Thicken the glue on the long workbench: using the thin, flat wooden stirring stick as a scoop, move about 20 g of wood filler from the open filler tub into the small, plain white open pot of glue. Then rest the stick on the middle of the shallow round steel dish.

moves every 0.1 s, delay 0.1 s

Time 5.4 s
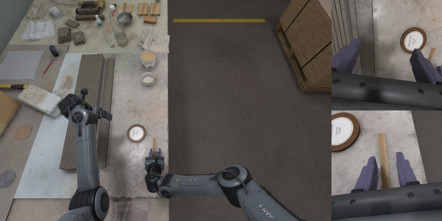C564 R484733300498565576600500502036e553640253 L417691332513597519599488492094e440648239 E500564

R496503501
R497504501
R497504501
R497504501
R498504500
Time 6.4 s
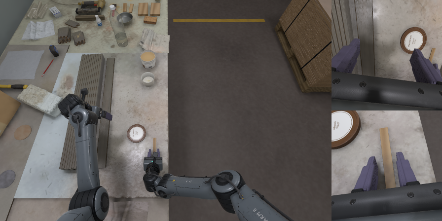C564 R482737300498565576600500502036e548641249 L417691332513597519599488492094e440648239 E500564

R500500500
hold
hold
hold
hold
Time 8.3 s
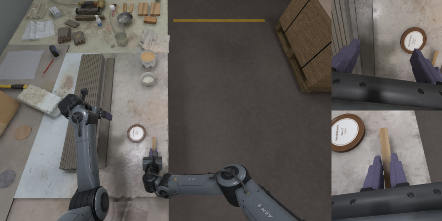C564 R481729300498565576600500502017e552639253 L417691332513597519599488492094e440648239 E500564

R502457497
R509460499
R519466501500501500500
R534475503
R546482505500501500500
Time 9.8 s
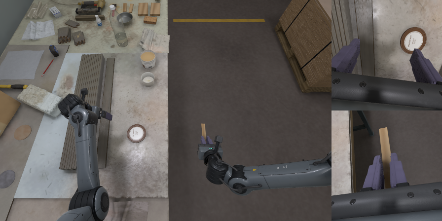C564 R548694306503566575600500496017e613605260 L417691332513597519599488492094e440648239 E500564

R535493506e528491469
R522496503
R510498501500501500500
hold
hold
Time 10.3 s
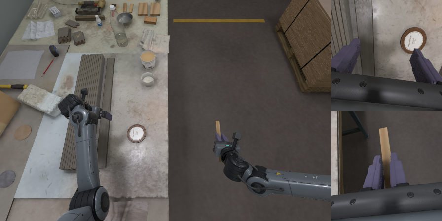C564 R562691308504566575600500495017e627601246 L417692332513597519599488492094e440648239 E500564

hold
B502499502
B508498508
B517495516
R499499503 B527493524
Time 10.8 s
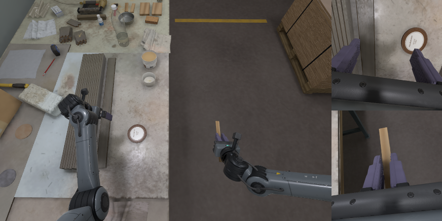C564 R563688310503566575600500496017e629598248 L418689331513597519599488494094e442645239 E500564

B536491531
R500499502 B543489538
B550487544
B555487549
B559486553
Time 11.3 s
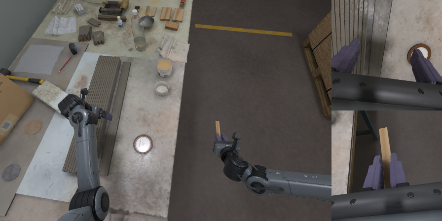C564 R560693313503566575600500497017e626603247 L415693334513597519599488494094e439649240 E500564

B562485556
B564485558
B565485558
B564485557
B562486555
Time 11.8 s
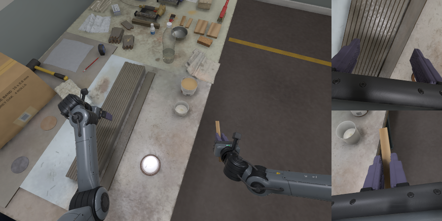C564 R563687313502566575600500497017e629597245 L417688333513597520599488494094e442644238 E500564

B559487552
B553487548
B547488543
B540490537
B533492529
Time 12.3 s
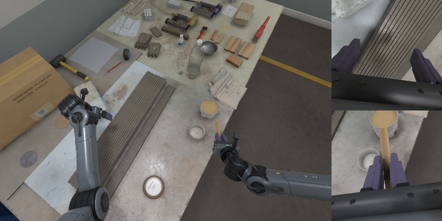C564 R564688311503566575600500496017e630598246 L419689332513597519599488494094e443645238 E500564

B524494521
B515496514
B506498506
hold
hold
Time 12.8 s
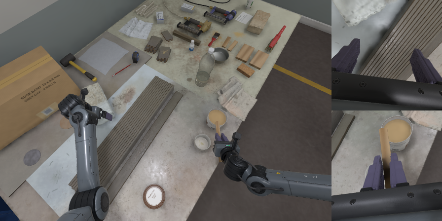C564 R566691304505566575600500494017e630601241 L421692329513597519599488491094e443648235 E500564

hold
hold
hold
hold
R504502506498501500500
R508505512496502500500
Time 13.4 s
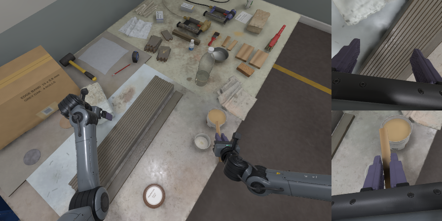C564 R566691304505566575600500494017e630601241 L421692328513597519599488492094e443648235 E500564

R514508520494503501500
R518512526491505501500
R517514524490505501500
R513515519491503501500
R507513511493501501500
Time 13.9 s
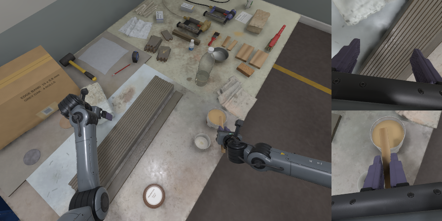C564 R574696315508575566599500487017e631600242 L421692329513597519599488492094e443648235 E500564

R502509504495501500500
R500504501
R500501500499500500500
hold
hold
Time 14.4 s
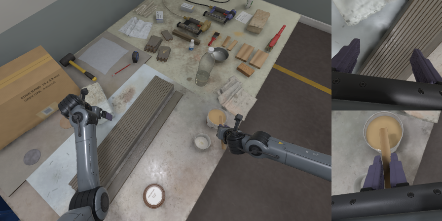C564 R576701318509580559599500485017e629602244 L421692328513597519599488492094e443648235 E500564

R499501500497500500500
R498503499493500501500
R498505498488499502500
R498507497483499502500
R498508499481500502500
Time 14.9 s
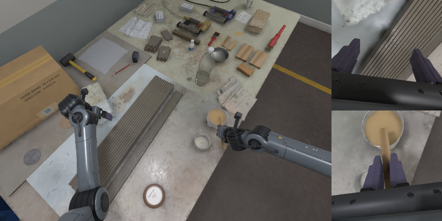C564 R575702318507586551599500486017e627602246 L421692328513597519599488492094e443648235 E500564

R498509502482501502500
R499511505486501502500
R500511510491500501500
R502512514
R502512516
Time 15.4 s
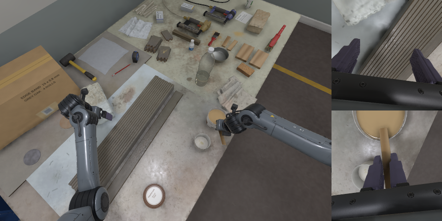C564 R574708320503597525599500486017e618604255 L421692328513597519599488492094e443648235 E500564

R503512516
R502512517
R502512518
R502511517
R502509513501500500500
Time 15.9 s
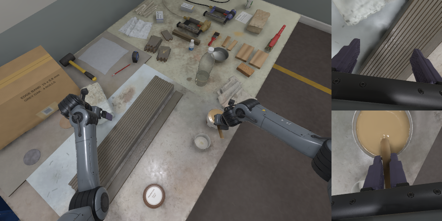C564 R576714329503597524599500486017e610607260 L421692328513597519599488492094e443648235 E500564

R502506508503500500500
R501501503507500499500
R500497499511500498500
R500496496513500498500
R499495495514500498500e519497485
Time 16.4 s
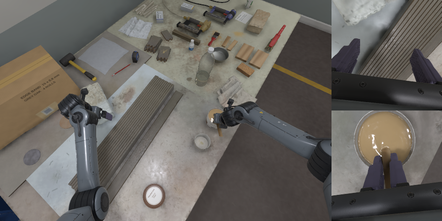C564 R576716333505594534599500486017e610609259 L421692328513597519599488492094e443648235 E500564

R499494496515500498500e517497486
R499494497516500499500
R500494496516500498500
R500492496515500498500
R499492497514500498500
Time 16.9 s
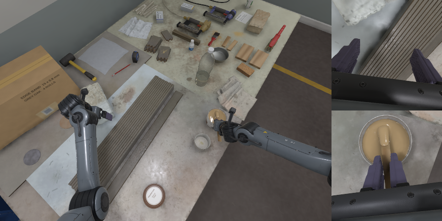C564 R576713331509580559599500486017e619609251 L421692328513597519599488492094e443648235 E500564

R499492497513500498500
R499494497510500499500
R500496499507500500500
hold
hold
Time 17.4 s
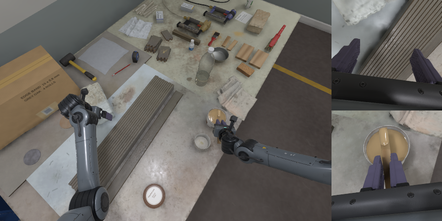C564 R576710329511566574599500485017e620609249 L421692328513597519599488492094e443648235 E500564

hold
R500500500
hold
hold
hold
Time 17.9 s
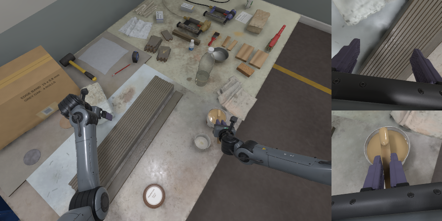C564 R576710329511566574599500486017e620610249 L421692328513597519599488492094e443648235 E500564

hold
hold
hold
R496500494
R491501486501499501500
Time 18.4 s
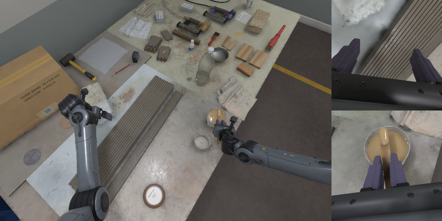C564 R576710329511566574599500486017e620610249 L421692328513597519599488492094e443648235 E500564

R485503474501498502500
R480503465500497502500
R476503460500497503500
R475503458500497504500
R474503457500497504500e494509500
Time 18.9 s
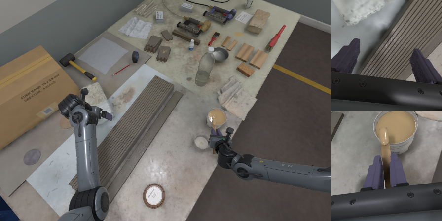C564 R567711314505566575599504490017e621611246 L421692328513597519599488492094e443648235 E500564

R474504459501498504500e492514497
R475505466501502508500e492521488
R479506472500508514500
R482506484500516521500
R485507494499522527500
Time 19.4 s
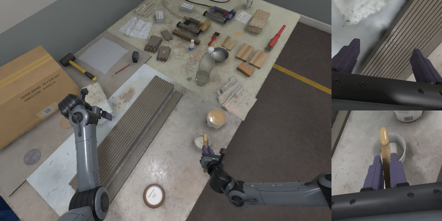C564 R553713293497566575597519487017e617620242 L421692328513597519599488492094e443648235 E500564

R487506500499526531500
R490505503499528532500
R493503505498528533500
R494500507498528533500e499508488
R497496508499528533500e500506489
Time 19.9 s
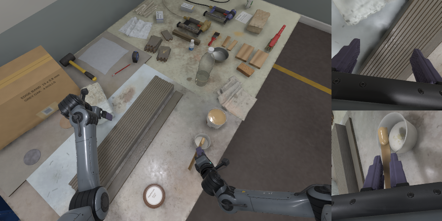C564 R546716293496565576554565446017e614629234 L421692328513597519599488492094e444648235 E500564

R497493509499527533500e502506488
R500492509499527533500e503504486
R503492509499527532500e504503486
R505493508499525530500e504502487
R506494507499522526500e504502489
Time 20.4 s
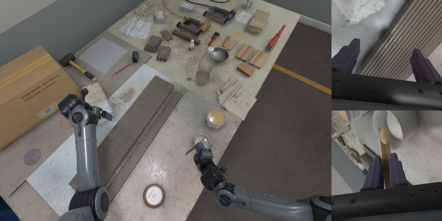C564 R546713298496564577474573437017e615632227 L421692328513597519599488492094e443648235 E500564

R505495504499516518500e503501492
R503497502500509511500e502500495
R501499501500504505500
hold
hold
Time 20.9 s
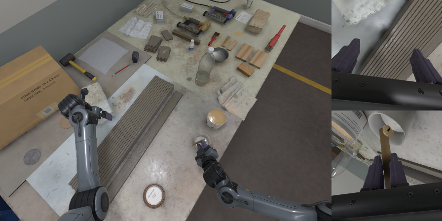C564 R548710300497564577438559448017e616632223 L421692328513597519599488492094e443648235 E500564

R500500500
hold
hold
hold
hold
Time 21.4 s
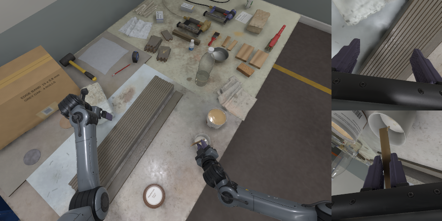C564 R548710300497564577438559448017e616632223 L421692328513597519599488492094e443648235 E500564

hold
hold
hold
hold
hold
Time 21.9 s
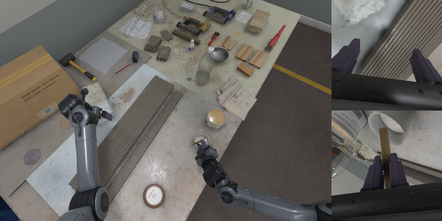C564 R548710300497564577438559448017e616632223 L421692328513597519599488492094e443648235 E500564

hold
hold
hold
hold
hold
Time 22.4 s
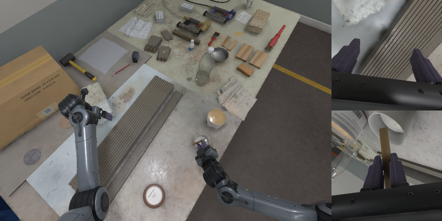C564 R548710300497564577438559448017e616632223 L421692328513597519599488492094e443648235 E500564

hold
hold
hold
hold
hold
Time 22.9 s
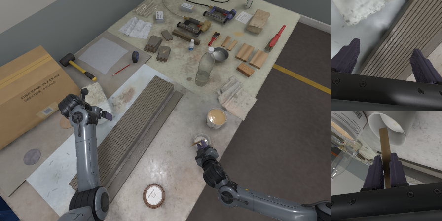C564 R548710300497564577438559448017e616632223 L421692328513597519599488492094e443648235 E500564

hold
hold
hold
hold
hold
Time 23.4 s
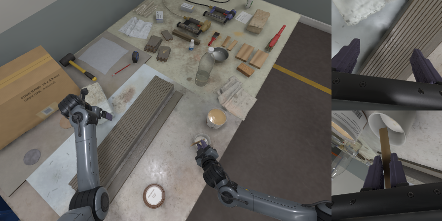C564 R548710300497564577438559448017e616632223 L421692328513597519599488492094e443648235 E500564

hold
hold
R499500499500496495500
R497499497501491489500
R495498495501484482500
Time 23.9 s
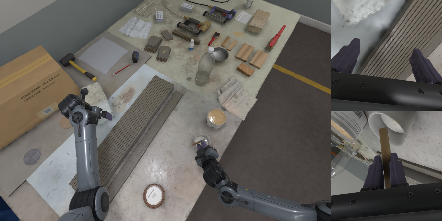C564 R548711300497564577441561447017e616632223 L421692328513597519599488492094e443648235 E500564

R495498492501478474500
R497498491501475470500
R499498491500473469500e504490515
R506496496497471469500
R513495502494470472500
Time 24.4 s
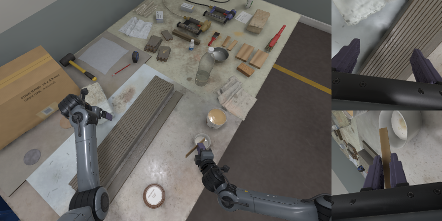C564 R546709296496565576502576435017e617629229 L421692328513597519599488492094e443648235 E500564

R518494508491472478500
R520493511488475483500
R521491513487477485500
R522491515486477485500e510469517
R523490517485477485500e502472524
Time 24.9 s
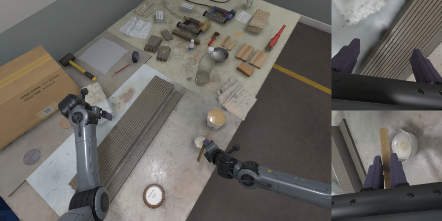C564 R554706299490578562559555440017e629612234 L421691328513597519599488492094e443648235 E500564

R525489520484477484500
R526489522482474482500
R526490525482473481500
R523497524485478485500
R516507521489485490500
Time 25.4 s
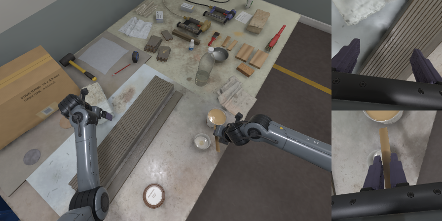C564 R567701310495595532593516468017e625601250 L421692328513597519599488492094e443648235 E500564

R510515516495492494500
R505518514
R504517515500500500500
R503515517
R502513517
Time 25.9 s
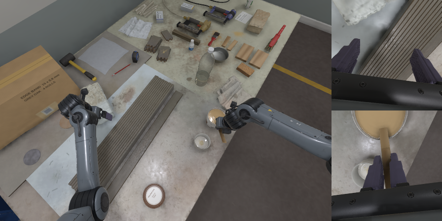C564 R574707320503598519599500486017e615602259 L421692328513597519599488492094e443648235 E500564

R501513516
R502514515
R502513516
R502511516
R502510513501500500500
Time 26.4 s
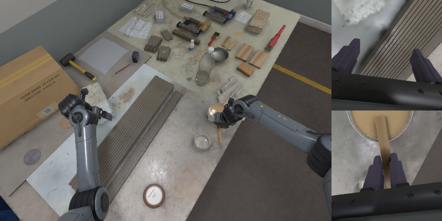C564 R576715330502598519599500486017e607606263 L421692328513597519599488492094e443648235 E500564

R501506507504500499500
R500502502507500499500
R500498498510500499500
R500495496513500498500
R500495495515500498500
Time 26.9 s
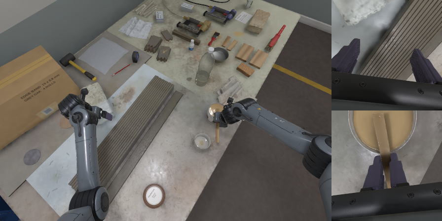C564 R576717333504596528599500486017e608608262 L421692328513597519599488492094e443648235 E500564

R499495495515500498500
R499494496515500498500e516498487
R499493497515500498500
R499492497515500499500
R499493495515500498500
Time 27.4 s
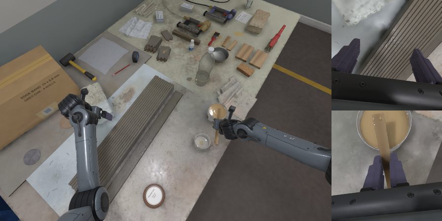C564 R576714331508584554599500486017e618607253 L421692328513597519599488492094e443648235 E500564

R499493496515500498500
R500493497513500499500
R500494498510500499500
R500496499506500499500
R499498500503500500500
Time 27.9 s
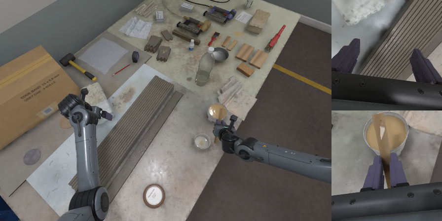C564 R576710329511568573599500486017e620608250 L421692328513597519599488492094e443648235 E500564

hold
hold
hold
hold
hold
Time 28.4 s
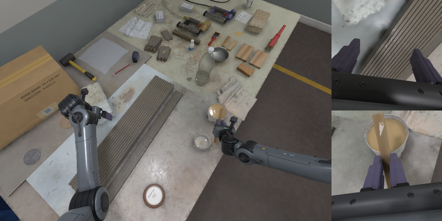C564 R576709329511566575599500486017e620609250 L421692328513597519599488492094e443648235 E500564

hold
hold
hold
hold
hold
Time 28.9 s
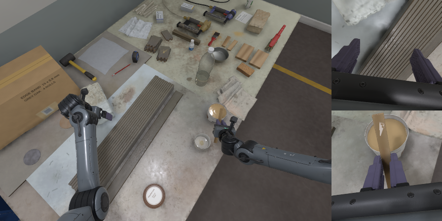C564 R576709329511566575599500486017e620609250 L421692328513597519599488492094e443648235 E500564

hold
hold
hold
hold
hold
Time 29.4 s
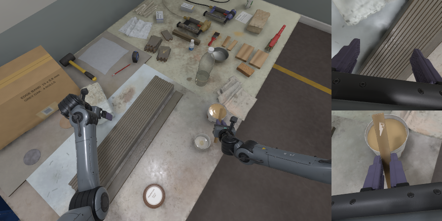C564 R576709329511566575599500486017e620609250 L421692328513597519599488492094e443648235 E500564

hold
hold
hold
hold
hold
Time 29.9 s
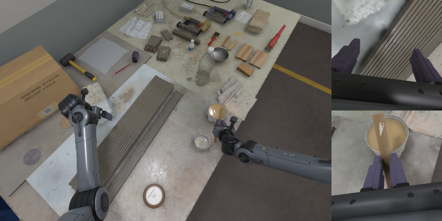C564 R576709329511566575599500486017e620609250 L421692328513597519599488492094e443648235 E500564

hold
R499498498496499500500
R499494495492499501500
R498488491486498502500
R496486485480497502500
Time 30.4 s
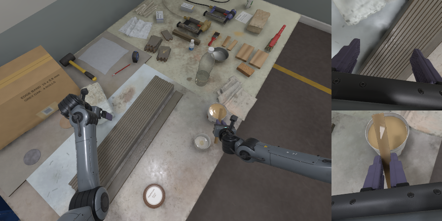C564 R575708328510570571599500486017e622607249 L421692328513597519599488492094e443648235 E500564

R490488480479495501500
R481493475481493501500
R470501469485491500500
R463507466488489499500e486503514
R458510464490489499500
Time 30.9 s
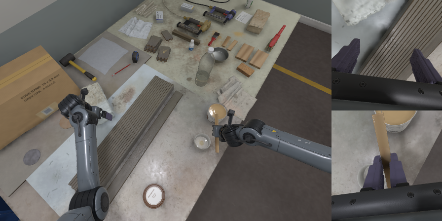C564 R567704316501590544600499498017e624602250 L421692329513597519599488492094e443648235 E500564

R458510464490489499500
R458512463490488499500
R460513465491489499500
R466517469493491499500
R473524475495493500500
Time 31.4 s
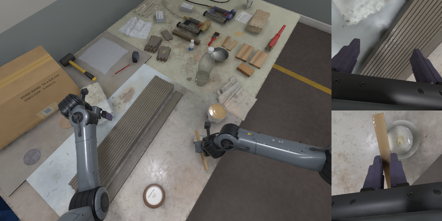C564 R544710296495596527598499520017e612608258 L421692328513597519599488492094e443648235 E500564

R483532482
R490537487499499500500
R493538490
R493535492
R495526494
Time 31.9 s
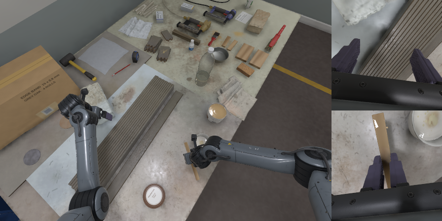C564 R534728286494598521596500527017e602619258 L421692328513597519599488492094e443648235 E500564

R498516496
R499507498
hold
hold
R501500500
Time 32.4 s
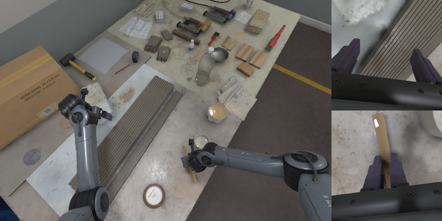C564 R532736284494597522596500527017e598623256 L421692328513597519599488492094e443648235 E500564

hold
hold
hold
hold
hold
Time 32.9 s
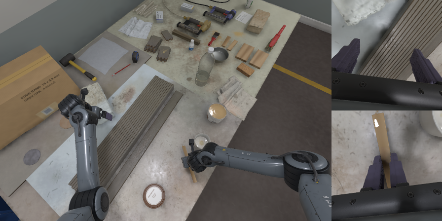C564 R533736284494597522596500527017e599623256 L421692328513597519599488492094e443648235 E500564

hold
hold
R500502500
R500504500
R500504500
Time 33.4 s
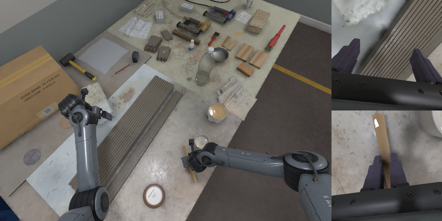C564 R533736284494597522596500527017e598623256 L421692328513597519599488492094e443648235 E500564

R500504500
R499505500
R499505500
R500505500
R500505500
